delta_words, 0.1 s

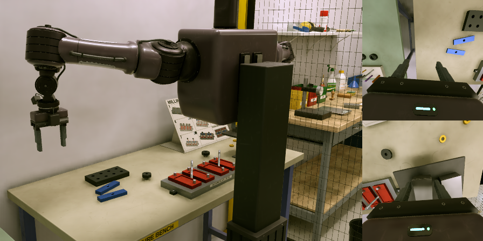R 299 487 1821, 0 100 0, 77 0 64, 61. L -432 397 1188, 0 100 0, 74 0 67, 72. Base. Camera 1500, 0 25 97, 100 -1 0

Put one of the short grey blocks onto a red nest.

R down 11 tipaway 0 L right 0 B500500500
